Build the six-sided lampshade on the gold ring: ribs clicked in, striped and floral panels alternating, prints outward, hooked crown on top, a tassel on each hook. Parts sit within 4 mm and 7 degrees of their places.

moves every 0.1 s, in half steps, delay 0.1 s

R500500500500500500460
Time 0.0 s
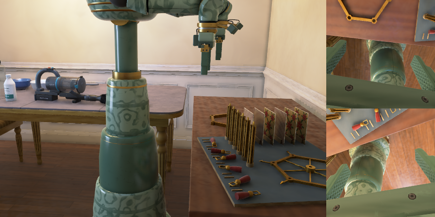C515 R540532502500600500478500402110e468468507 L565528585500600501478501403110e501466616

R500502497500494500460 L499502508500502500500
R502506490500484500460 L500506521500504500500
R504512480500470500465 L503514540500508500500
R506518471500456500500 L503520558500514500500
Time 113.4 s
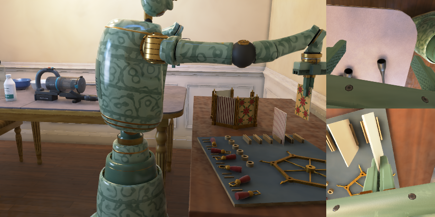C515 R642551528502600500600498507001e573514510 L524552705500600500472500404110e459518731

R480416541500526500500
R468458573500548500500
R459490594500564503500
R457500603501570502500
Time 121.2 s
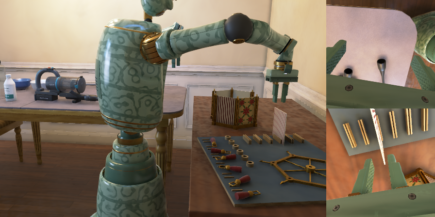C515 R620568537500600500400500492024e563497496 L524552705500600500472500404110e459518731

hold
hold
R497514500
R496530498
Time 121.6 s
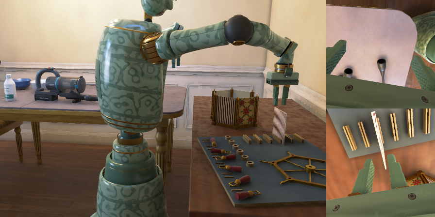C515 R621569537500600500400500492024e564498495 L524552705500600500472500404110e459518731

R497546497
R499552498
R500546500
R500534500
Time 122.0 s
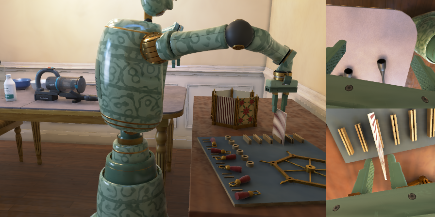C515 R620580537500600500400500492024e565503496 L524552705500600500472500404110e459518731

R500518500
hold
hold
hold
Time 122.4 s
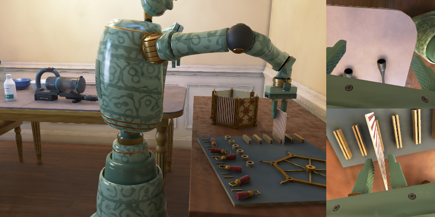C515 R620583537500600500400500492024e565504496 L524552705500600500472500404110e459518731

R497498500499500498476
hold
hold
hold
R500490500
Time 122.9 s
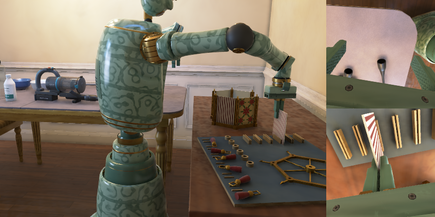C515 R620583537501600499400501492001e565504496 L524552705500600500472500404110e459518731

R502472499501500502500
R500444500
R500416500
R500394500e486448499 Le500498500
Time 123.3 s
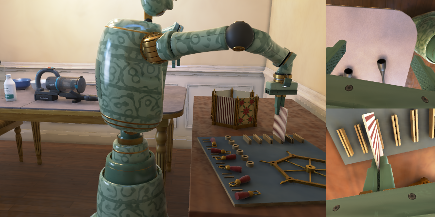C515 R620575537500600500400500492001e564499495 L524552705500600500472500404110e459518731

R500380500 Le503504500
R498378504500498500500
R498386510500494500500
R497410518498478501500
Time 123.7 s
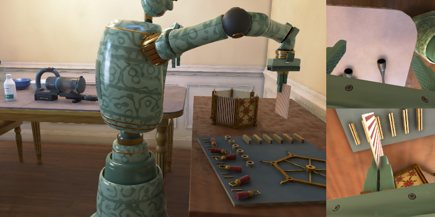C515 R620550537501600500400501491001e560488496 L524552705500600500472500404110e459518731

R497450530498454501500
R497482540500438500500
R496498544500434500500
R494500545500432500500
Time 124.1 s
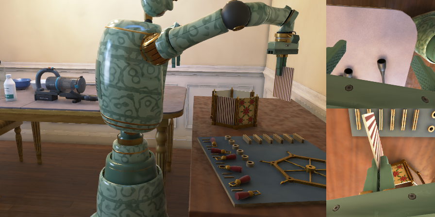C515 R620540545500600500413500451001e562487500 L524552705500600500472500404110e459518731

R494500548500432500500
R494500548500432500500
R495500546500432500500
R495500546500432500500
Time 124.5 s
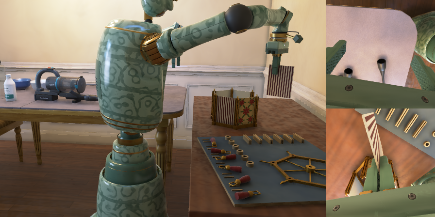C515 R619540554500600500443500418001e566489505 L524552705500600500472500404110e459518731

R494500548500434500500
R494500548500434500500
R495500546500432500500
R495500546500432500500
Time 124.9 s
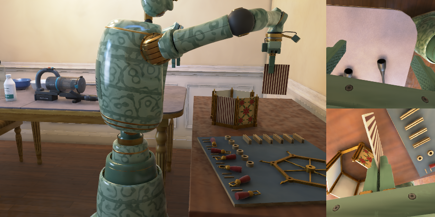C515 R618541565500600500489500401001e570492512 L524552705500600500472500404110e459518731

R494500545500432500500
R493500546500432500500
R494500548500432500500
R495500546500434500500
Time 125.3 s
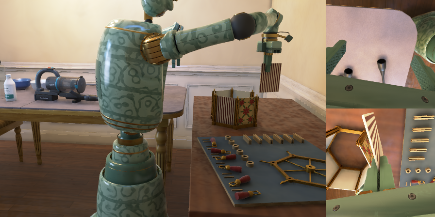C515 R616541575500600500540500408001e573495519 L524552705500600500472500404110e459518731

R495500546500434500500
R495500546502432499500
R494500548502432499500
R494500545500434500500
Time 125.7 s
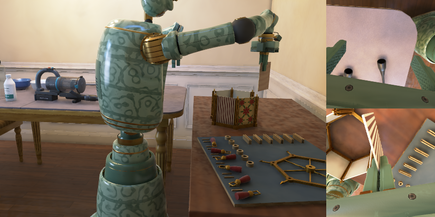C515 R616541585501600500579500439001e575499527 L524552705500600500472500404110e459518731

R494500545500436500500
R496500538500444500500
R497500527500456500500
R496500517500470500500
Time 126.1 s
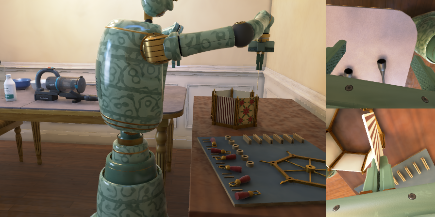C515 R615541594500600500598500479001e576502535 L524552705500600500472500404110e459518731

R498504510500486500500
R500508506502496499500
R498510501
R499508498500500500500
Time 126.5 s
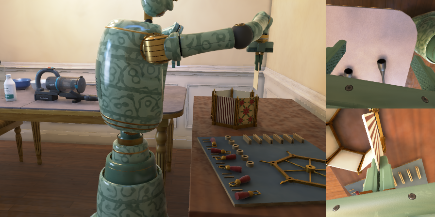C515 R615543596500600500599500489001e576503536 L524552705500600500472500404110e459518731

hold
hold
hold
R499506498
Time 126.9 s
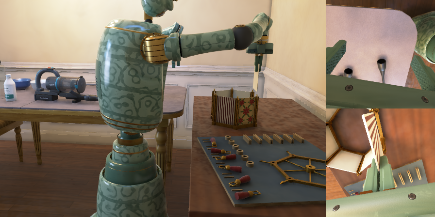C515 R614543596500600500599500489001e576504536 L524552705500600500472500404110e459518731

R497514500
R497518500
R500518500
R500520500
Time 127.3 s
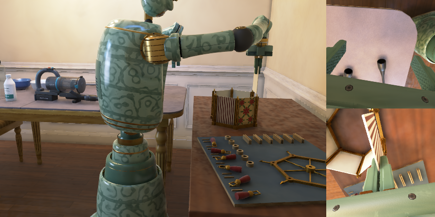C515 R614547596500600500599500489001e577506535 L524552705500600500472500404110e459518731

R499520498
R499512498
hold
hold
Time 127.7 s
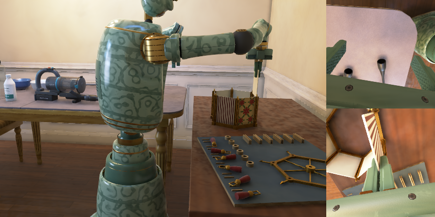C515 R614550596500600500599500489001e577508535 L524552705500600500472500404110e459518731

R498512501
R498530501502498499500
R500550500
R499562498
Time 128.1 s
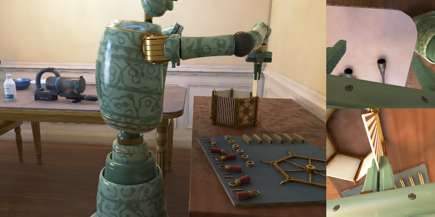C515 R614556596501600501599500490001e577512534 L524552705500600500472500404110e459518731

R499572498
R499576498
R499574498
R500568500
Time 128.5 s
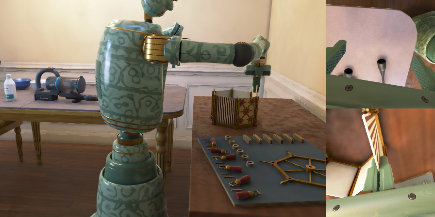C515 R614572596500600501599500490001e577522533 L524552705500600500472500404110e459518731

R500552500
R499534498
R499520498
R499512498
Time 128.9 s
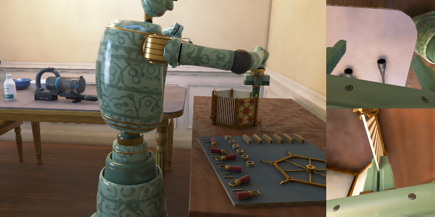C515 R614581596500600501599500490001e576527534 L524552705500600500472500404110e459518731

R500504500
R500498500
hold
hold
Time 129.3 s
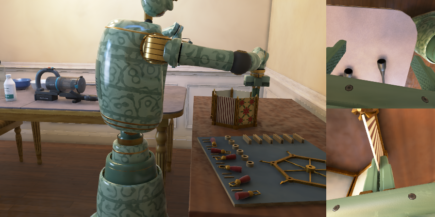C515 R614581596501600501599500490001e576527534 L524552705500600500472500404110e459518731

R499498498
hold
R499498498500500500540
R499498498500500500540
R500498500500500500540
R500500500500500500513
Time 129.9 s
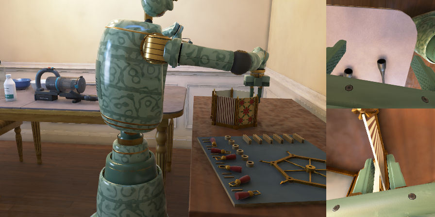C515 R614581596501600501599500490041e576527534 L524552705500600500472500404110e459518731

hold
hold
R499496498
R498480501
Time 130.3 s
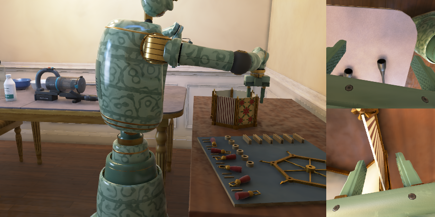C515 R614581596500600501599500490050e576527534 L524552705500600500472500404110e459518731

R498458501
R499428498
R501410489
R501426449500498500500
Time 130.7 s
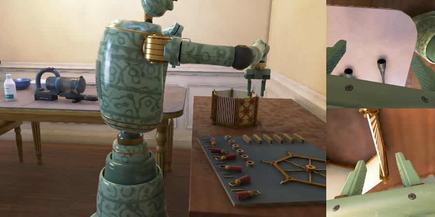C515 R615567595501600501599499490050e577519533 L524552705500600500472500404110e459518731

R502458405500494500500
R506484378498492501500
R506494370498494501500
R505500371498494501500
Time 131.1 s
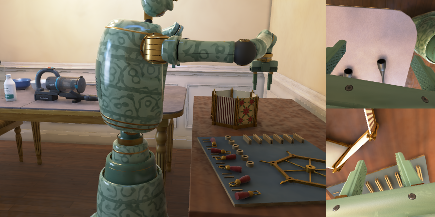C515 R616562569501600501600499495050e574517513 L524552705500600500472500404110e459519731

R503500370498492501500
R505502369498492501500
R505500369500494500500
R505500371500494500500
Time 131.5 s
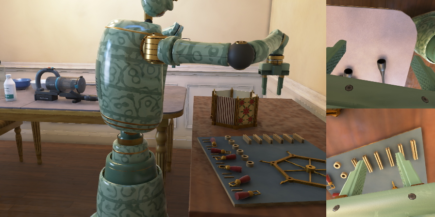C515 R617562544501600501600499500050e565518494 L524552705500600500472500404110e459519731

R503500373498494501500
R505500374498494501500
R505502371498492501500
R505512371497492500500
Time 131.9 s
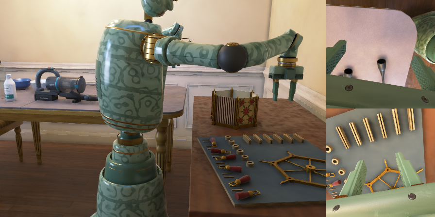C515 R618562517500600501600500505050e555519482 L524552705500600500472500404110e459519731

R505520374499494498500
R504534380
R505546381
R505556387
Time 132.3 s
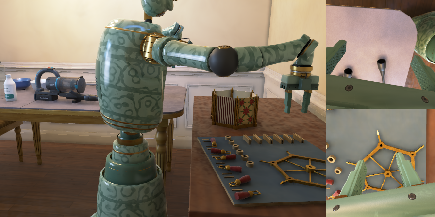C515 R619569490500600501600500508050e548521476 L524552705500600500472500404110e459518731

R505562393
R503562400
R503556412
R503542436
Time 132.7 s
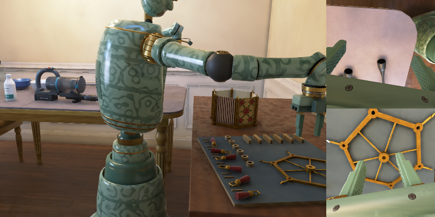C515 R620582469500600501600500508050e548525476 L524552705500600500472500404110e459518731

R504528459
R503512482
hold
hold
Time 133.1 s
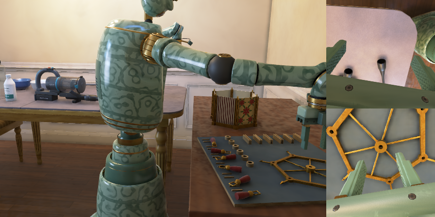C515 R620586463500600500600500508050e549527477 L524552705500600500472500404110e459518731

hold
R500500500
hold
R500510500
R501528502
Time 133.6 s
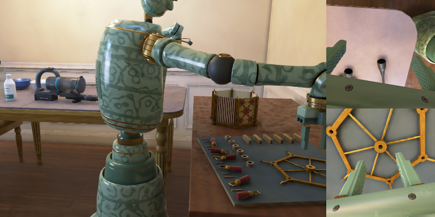C515 R620586463501600500600499508050e549527477 L524552705500600500472500404110e459518731

R500548503
R500564503500498503500
R500564500
R500554500500500500500
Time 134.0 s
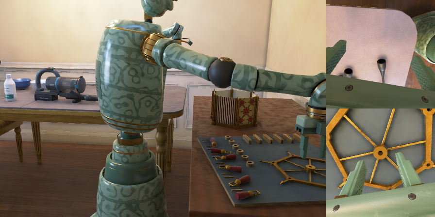C515 R621597463499600500600501508050e552532481 L524552705500600500472500404110e459518731

R499536498
hold
R498502501
hold
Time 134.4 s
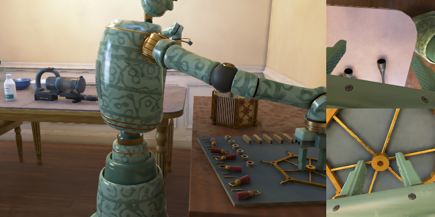C515 R621604463499600500600501508050e552534482 L524552705500600500472500404110e459518731

hold
R500498500500500500460
R500498500500500500460
R500500500500500500467
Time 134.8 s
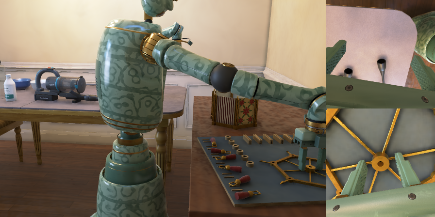C515 R621604463499600500600501508027e552534482 L524552705500600500472500404110e459518731

hold
R500490500
R500472500
R498446507e489468481
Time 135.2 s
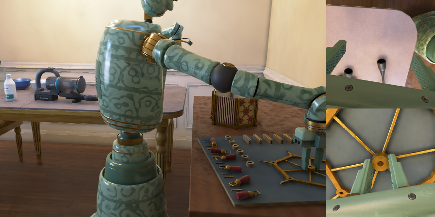C515 R621603463499600500600501508027e552533481 L524552705500600500472500404110e459518731

R494424521e479464473
R488418547500502500500e470468468
R482426580500504500500e470470468
R479434601501504502500
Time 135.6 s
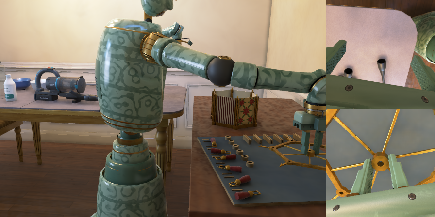C515 R619587471500600499600500507027e546526475 L524552705500600500472500404110e459518731

R477438608501504502500
R477438608501504502500
R477438608503504500500
R477440610503504500500
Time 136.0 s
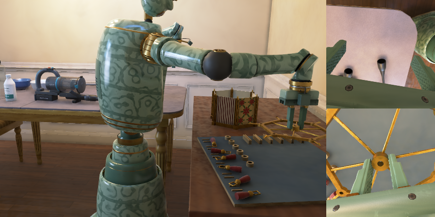C515 R614574493500600499600500504027e545522473 L524552705500600500472500404110e459518731

R477442610501504502500
R476450613500504500500
R476464619500504500500
R476480622501504502500
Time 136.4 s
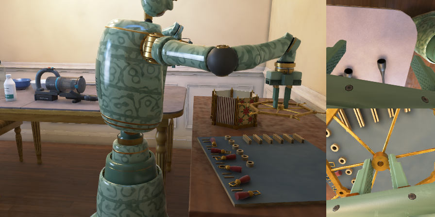C515 R609563520500600499600500500027e551519478 L524552705500600500472500404110e459518731

R474492623501504502500
R474496623500504500500
R474498623502504499500
R473498621503504500500
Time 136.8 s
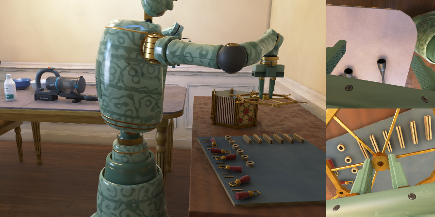C515 R604562543500600499600500497027e561519489 L524552705500600500472500404110e459518731

R473498621501504502500
R474498623500504500500
R474498623502504499500
R475498620502504499500
